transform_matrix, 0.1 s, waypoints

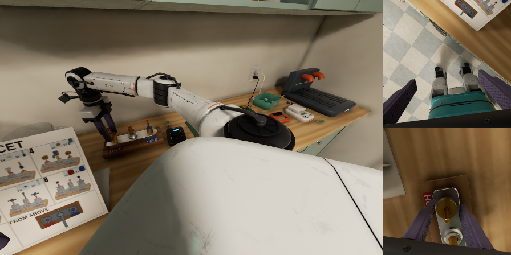R 592 -378 91, 0 0 -100, 38 -92 0, 50. L 304 29 324, 0 0 -100, 0 -100 0, 128. Base. Head -71 39. Camera 97 -81 496, 25 -73 -63, -95 -32 0
right matrix: 0.924 0.382 0.000 0.592 0.382 -0.924 0.003 -0.378 0.001 -0.003 -1.000 0.091; gripper: 0.050
left matrix: 1.000 0.002 0.001 0.304 0.002 -1.000 -0.002 0.029 0.001 0.002 -1.000 0.324; gripper: 0.128
base: 0.000 0.000 0.000
head: -1.246 0.688

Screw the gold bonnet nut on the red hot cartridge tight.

right matrix: 0.885 0.466 -0.001 0.593 0.466 -0.885 0.005 -0.377 0.002 -0.004 -1.000 0.091; gripper: 0.000
left matrix: 1.000 0.002 0.001 0.304 0.002 -1.000 -0.002 0.028 0.001 0.002 -1.000 0.324
head: -1.237 0.687
